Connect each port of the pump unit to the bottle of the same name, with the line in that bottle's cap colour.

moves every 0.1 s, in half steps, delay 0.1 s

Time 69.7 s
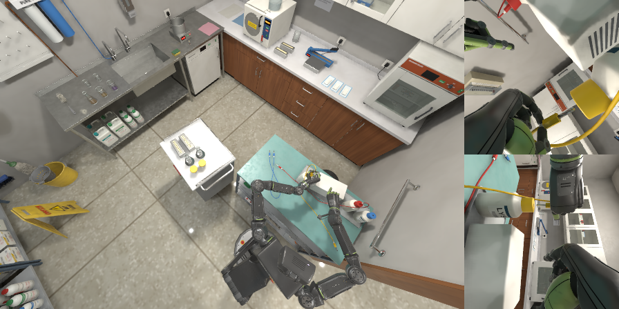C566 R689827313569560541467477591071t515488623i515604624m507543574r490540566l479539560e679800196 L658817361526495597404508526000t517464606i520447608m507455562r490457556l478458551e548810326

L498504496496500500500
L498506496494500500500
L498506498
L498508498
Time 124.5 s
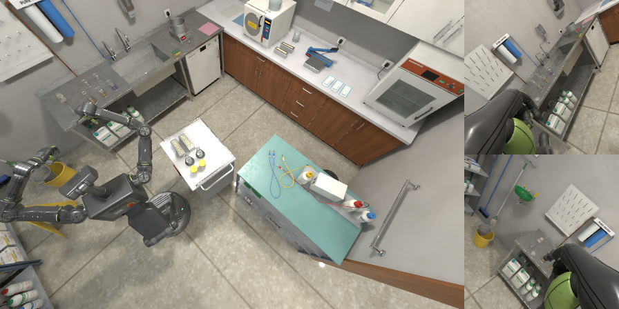C566 R265739422477597511412474541071t515488623i515604624m507543574r490540566l479539560e359748403 L214769370496597525518525405012t517472607i517434608m506456574r490460566l478461560e187765276

B559509501
B558509500
B557509500
B557509500
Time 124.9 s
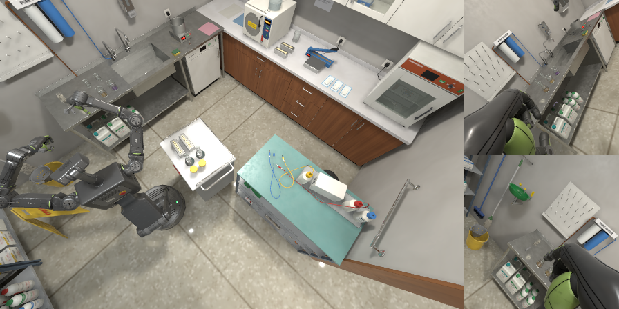C566 R246739441477597511412474540071t515488623i515604624m507543574r490540566l479539560e340748422 L196768389495597525518525405012t517472607i517434608m506456574r490460566l478461560e168765295

B555509501
B554508500
B552508500
B549508500
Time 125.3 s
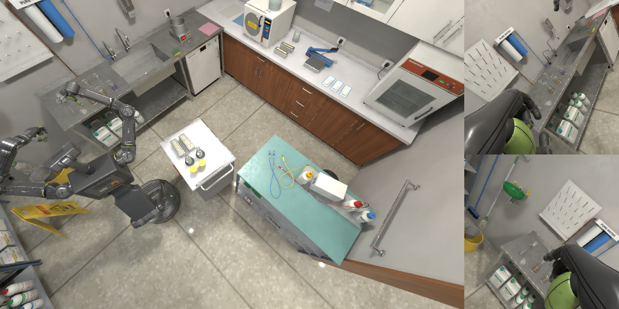C566 R229739459477597511412474540071t515488623i515604624m507543574r490540566l479539560e322748440 L178768407495597525518525405012t517472607i517434608m506456574r490460566l478461560e151765313

B547507501
B545507501
B543507500
B539506500
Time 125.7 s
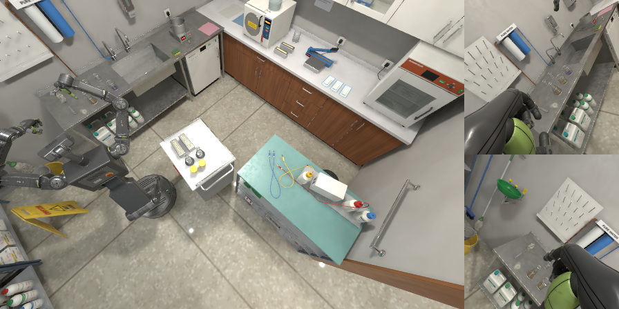C566 R214739474477597511412474540071t515488623i515604624m507543574r490540566l479539560e307748456 L164768421495597525518525405012t517472607i517434608m506456574r490460566l478461560e136765328

B537505500
B534505500
B532505500
B529504500
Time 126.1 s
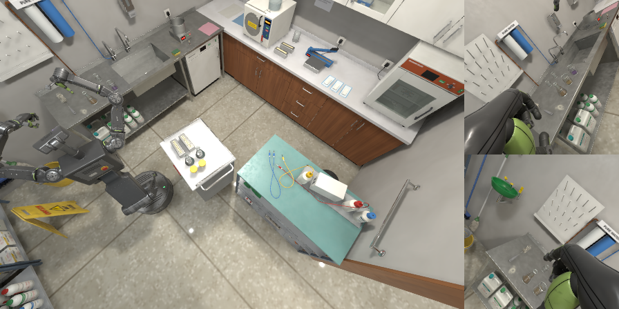C566 R203739485477597511412474540071t515488623i515604624m507543574r490540566l479539560e295748468 L152768433495597525518525405012t518472607i517434608m506456574r490460566l478461560e124765340

B526504500
B522504500
B519503501
B516502501
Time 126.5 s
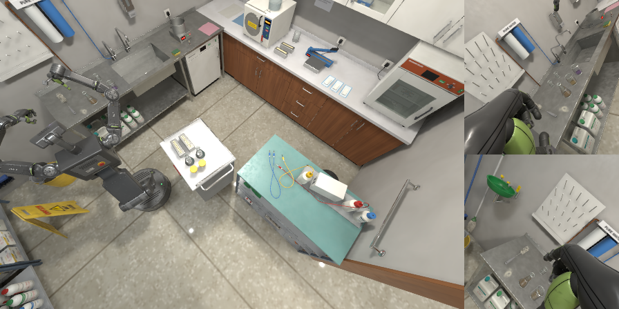C566 R195739493477597511412474540071t515488623i515604624m507543574r490540566l479539560e287748476 L144769441495597525518525405012t518472607i517434608m506456574r490460566l478461560e116764349

B512502500
B509502499
B506501500
hold
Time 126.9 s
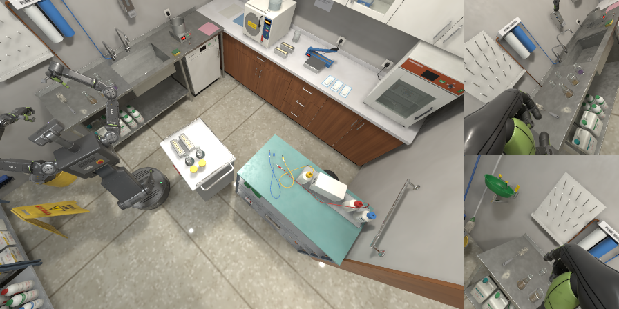C566 R191739497477597511412474540071t515488623i515604624m507543574r490540566l479539560e283748481 L141768445495597525518525405012t517472607i517434608m506456574r490460566l478461560e112764353

B503500497
B507500489
B513500481
B518499474
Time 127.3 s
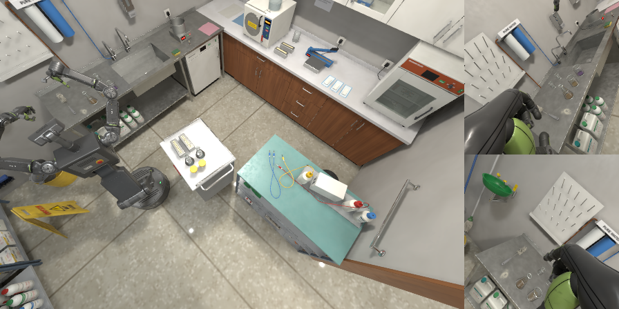C566 R193739498477597512413474542071t515488623i515604624m507543574r490540566l479539560e283748482 L141768447496597526516526405012t517472607i517434608m506456574r490460566l478461560e110765356

B523499467
B528499459
B533499453
B537498447
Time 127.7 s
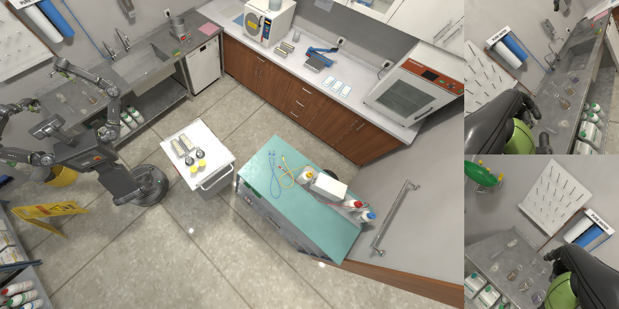C566 R200739513478597514418474551071t515488623i515604624m507543574r490540566l479539560e287748485 L143768468499597526506526403012t517472607i517434608m506456574r490460566l478461560e103765377

B541498441
B545497435
B548497431
B550496427
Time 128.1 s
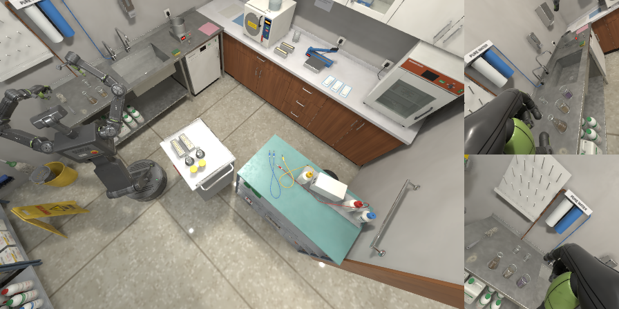C566 R216739533481597518429474566071t515488623i515604624m507543574r490540566l479539560e296748489 L152768499504597525487526404012t517472607i517434608m506456574r490460566l478461560e096765417

B552496424
B554496422
B555496420
B555496420
